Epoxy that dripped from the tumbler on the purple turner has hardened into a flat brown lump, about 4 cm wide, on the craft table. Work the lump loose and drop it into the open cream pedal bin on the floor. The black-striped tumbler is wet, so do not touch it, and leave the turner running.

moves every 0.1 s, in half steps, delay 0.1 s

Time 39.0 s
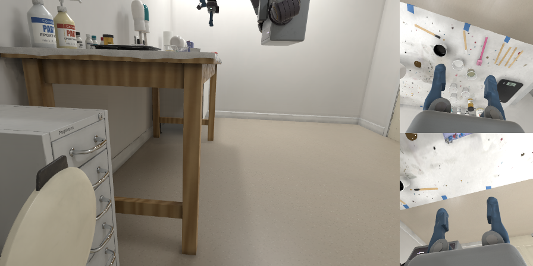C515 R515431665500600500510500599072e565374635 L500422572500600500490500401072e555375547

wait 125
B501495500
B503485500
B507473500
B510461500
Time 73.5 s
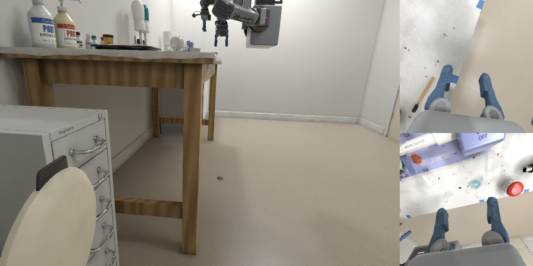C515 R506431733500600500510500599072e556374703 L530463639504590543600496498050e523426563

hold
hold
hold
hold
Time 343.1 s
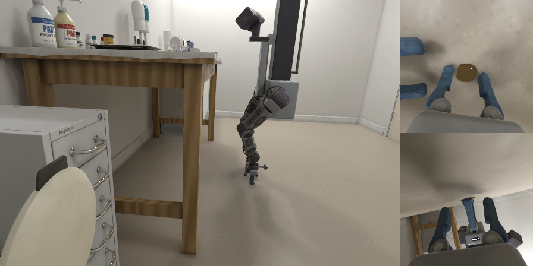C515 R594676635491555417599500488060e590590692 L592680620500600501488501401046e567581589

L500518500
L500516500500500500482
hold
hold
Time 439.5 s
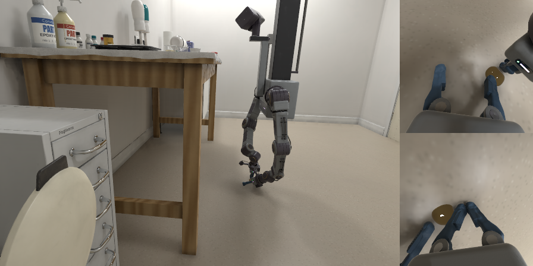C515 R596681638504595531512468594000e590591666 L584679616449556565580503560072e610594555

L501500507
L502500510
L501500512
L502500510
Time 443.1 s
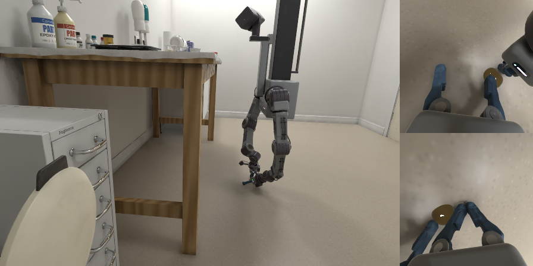C515 R596681638504595532512468594000e590591666 L584679618449556566580503560071e610594556

hold
hold
hold
hold
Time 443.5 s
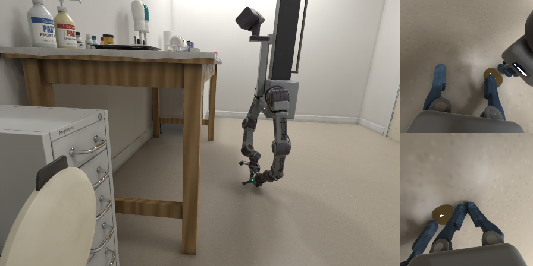C515 R596681638504595532512468594000e590591666 L584679618449556566580503560071e610594556

hold
hold
hold
hold
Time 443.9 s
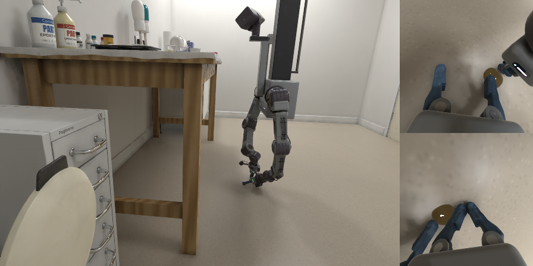C515 R596681638504595532512468594000e590591666 L584679618449556566580503560071e610594556

hold
hold
hold
hold
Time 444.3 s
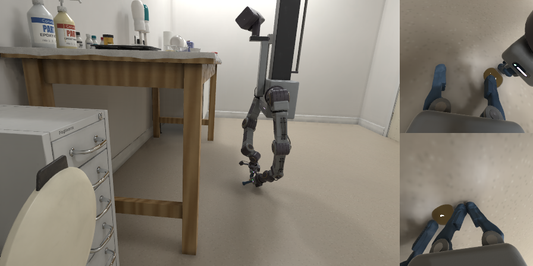C515 R596681638504595532512468594000e590591666 L584679618449556566580503560071e610594556

hold
hold
hold
hold
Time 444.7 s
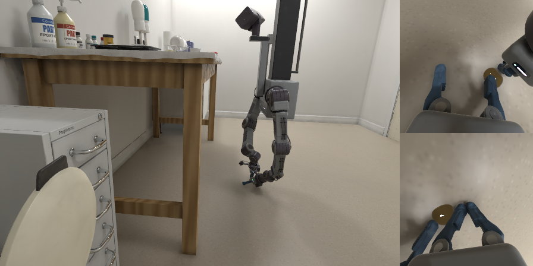C515 R596681638504595532512468594000e590591666 L584679618449556566580503560071e610594556

hold
hold
hold
hold
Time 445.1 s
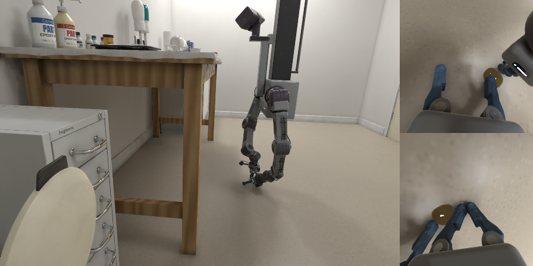C515 R596681638504595532512468594000e590591666 L584679618449556566580503560071e610594556

L502500510
L501502512
hold
L502504514
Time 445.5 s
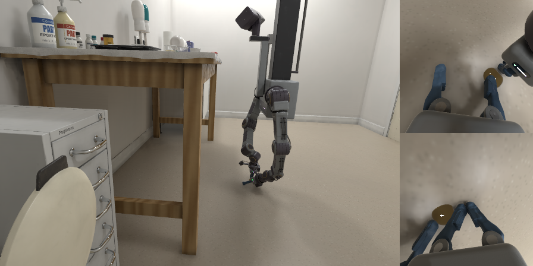C515 R596681638504595532512468594000e590591666 L584679618449556566580503559071e610594556

hold
hold
hold
hold
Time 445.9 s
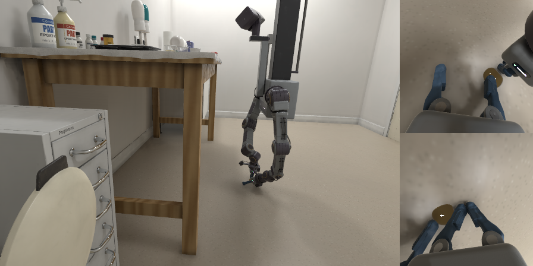C515 R596681638504595532511468594000e590590666 L584679618450556566580502559071e610594557

hold
hold
hold
hold
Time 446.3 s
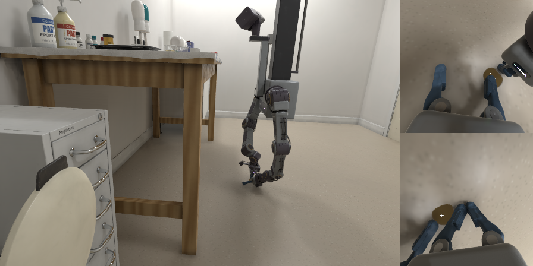C515 R596681638504595532511468594000e590591666 L584679618450556566580502559071e610594557

L501502516
L502502519
hold
L502502521
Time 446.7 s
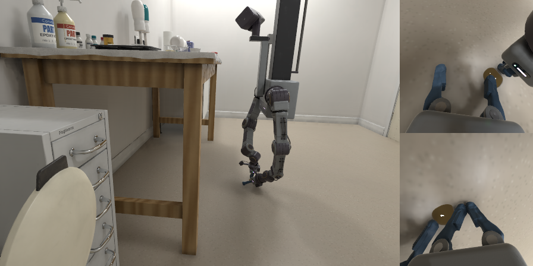C515 R596681638504595532511468594000e590591666 L584679618450556566581502559071e610594556

hold
hold
hold
hold
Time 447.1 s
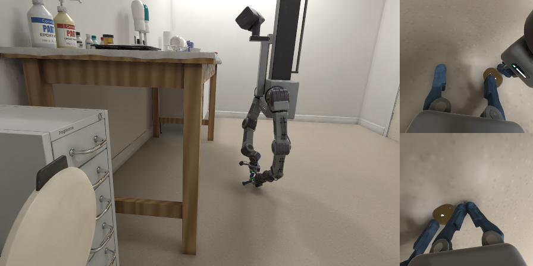C515 R596681638504595532511468594000e590591666 L584679618450556566581502559071e610594557

hold
hold
L503502523
hold
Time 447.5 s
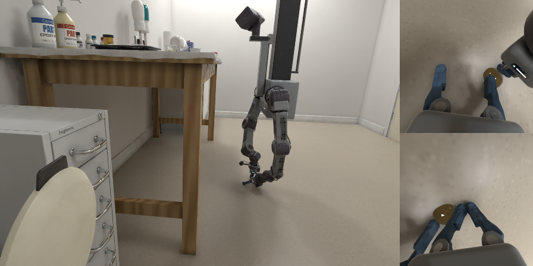C515 R596681638504595532511468594000e590591666 L584679618450556566581502559071e609594557

L503502526
L503502528
hold
hold
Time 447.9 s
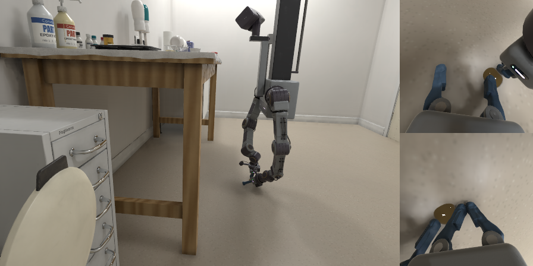C515 R596681637504595532511468594000e590591666 L584679618450556566581503559070e610595557

hold
hold
R502500510 L502500510500500500500
hold
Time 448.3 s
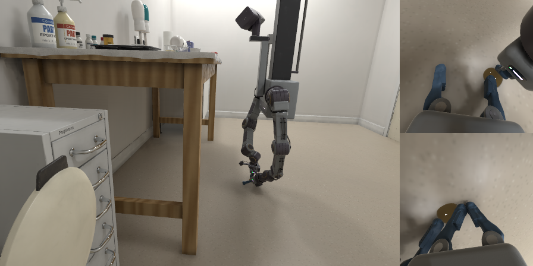C515 R596681637504595532512468594000e590591666 L585679619450556566581502559071e610595557

hold
hold
hold
hold
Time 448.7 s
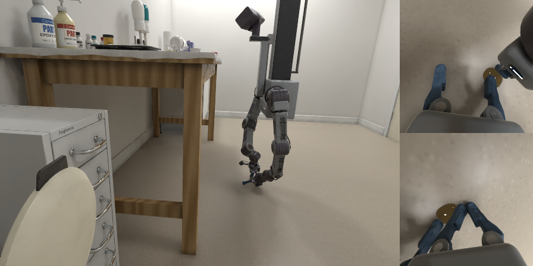C515 R596681638504595532512468594000e590591667 L585679620451556566581502558071e609595557

hold
hold
hold
hold
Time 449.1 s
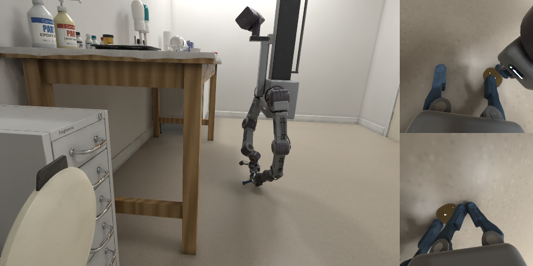C515 R596681638504595532512468594000e590591667 L585679620451556566581502559071e609595557

hold
hold
hold
hold
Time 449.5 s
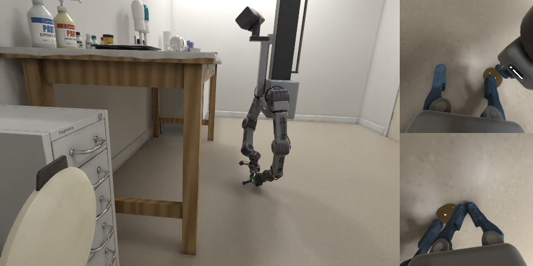C515 R596681638504595532512468594000e590591667 L585679620451556566581502559071e609595557

hold
hold
hold
hold
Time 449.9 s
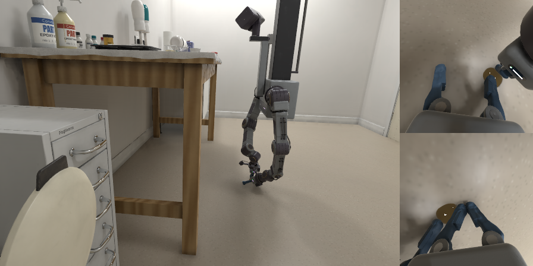C515 R596681638504595532512468594000e590591667 L585679620451556566581502559071e609595557

hold
hold
hold
hold
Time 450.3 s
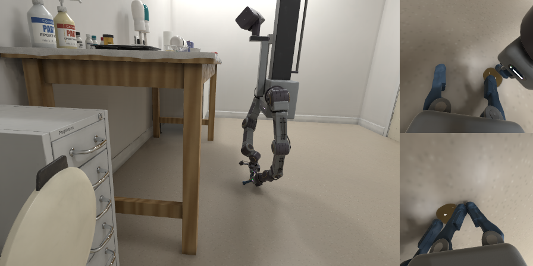C515 R596681638504595532512468594000e590591667 L585679620451556566581502559071e609595557

hold
hold
hold
hold
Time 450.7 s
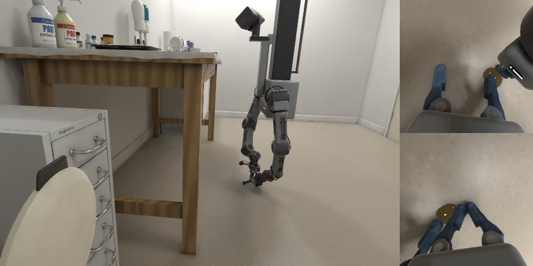C515 R596681638504595532512468594000e590591667 L585679620451556566581502559071e609595557

hold
hold
hold
hold
